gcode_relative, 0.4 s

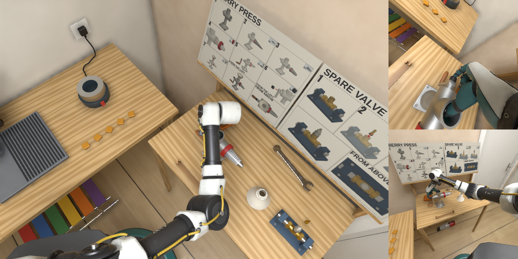R 451 -527 996, -17 -11 -98, 85 48 -20, 62, tips 13 -11 123, 16 88 126, 6 44 70, -10 40 62, -21 40 56. Base. Camera -18 -376 1968, 45 -9 -89, -20 -98 0

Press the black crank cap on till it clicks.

G91 G1 X2.3 Y-1.0 Z17.0 A0.0 B0.0 C0.0 S64.4
M100 (thumb) -2.1 -38.3 -4.2
M100 (index) -1.4 26.6 1.8
M100 (middle) 0.0 0.1 1.7
M100 (ring) 0.1 0.0 1.6
M100 (little) -0.6 -1.0 1.1
